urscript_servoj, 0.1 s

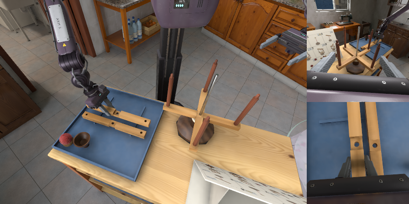R joints 74 91 -120 102 -29 14 -144, 344 -392 61, 21 41 -89, 89 -46 0, 30. L joints 74 111 -94 119 -18 59 -126, 376 291 361, 30 -92 -26, -95 -31 0, 110. Torso joints 885. Base. Camera 830 -241 690, -63 9 -77, 13 99 1
servoj([1.2967, 1.5800, -2.0981, 1.7731, -0.5018, 0.2506, -2.5177]) # right
rq_move(186) # right
servoj([1.2854, 1.9346, -1.6421, 2.0726, -0.3140, 1.0262, -2.1908]) # left
rq_move(0) # left
set_torso([0.885])
set_base([0.000, 0.000, 0.0000])

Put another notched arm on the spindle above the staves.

servoj([1.3392, 1.6332, -2.0262, 1.8655, -0.6138, 0.2169, -2.4900]) # right
rq_move(255) # right
servoj([1.2853, 1.9334, -1.6423, 2.0712, -0.3140, 1.0261, -2.1908]) # left
set_base([0.000, 0.000, -0.0001])
